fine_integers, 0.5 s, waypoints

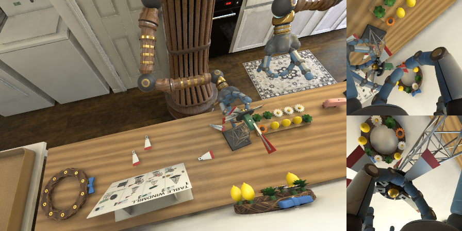R 734 66 1003, 99 12 1, -12 99 0, 7, tips 0 -13 163, 133 0 166, 0 14 163, -133 0 166. L 649 238 1151, 64 -1 -77, -2 100 -3, 13, tips 0 16 163, 146 0 157, 0 -16 163, -146 0 158. Base. Camera 1043 -287 1754, -47 2 -88, 20 97 -9
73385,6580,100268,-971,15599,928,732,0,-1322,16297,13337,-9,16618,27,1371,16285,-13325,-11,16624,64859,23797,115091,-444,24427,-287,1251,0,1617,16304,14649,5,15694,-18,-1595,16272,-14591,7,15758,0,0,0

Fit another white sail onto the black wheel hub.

73165,7482,100375,1176,15686,2957,0,0,-881,15945,13364,-9,16600,-67,633,15751,-13350,-11,16608,64866,23808,115084,-445,24428,-290,1208,0,1549,16304,14650,5,15691,-17,-1576,16283,-14539,8,15826,0,-7,4
